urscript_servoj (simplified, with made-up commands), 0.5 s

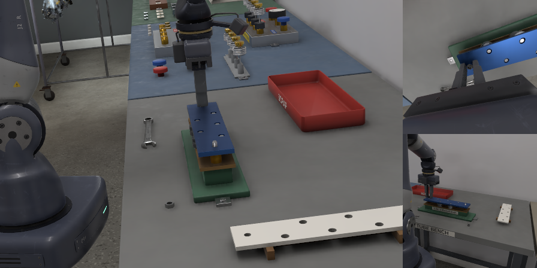R joints -28 14 98 0 68 -165, 375 170 90, 0 0 -100, 22 -97 -1, 16. Torso joints 399. Base. Camera 620 -1034 454, -19 92 -34, 98 17 -9
servoj([-0.4891, 0.2357, 1.7131, 0.0063, 1.1915, -2.8815])
rq_move(217)
set_torso([0.399])
set_base([0.000, 0.000, 0.0000])

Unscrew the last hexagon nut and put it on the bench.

servoj([-0.4911, 0.2357, 1.7124, 0.0057, 1.1933, -2.9753])
rq_move(211)
